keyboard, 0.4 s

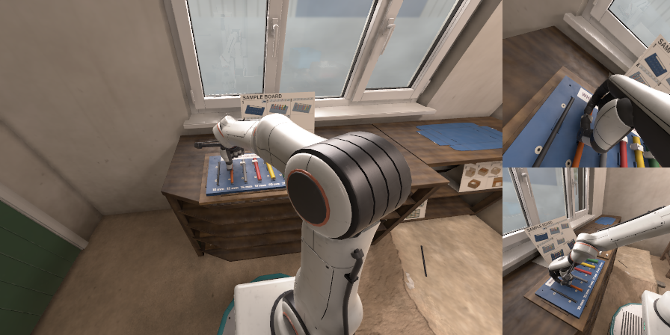R -104 537 610, 1 100 0, -10 0 99, 0, tips 25 51 154, 26 80 156, 9 64 89, -14 60 79, -31 60 72. Base. Head -7 42. Camera 578, 0 67 74, 100 0 0

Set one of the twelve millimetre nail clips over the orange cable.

> z5 thumb 0 -5 1 index -1 5 1
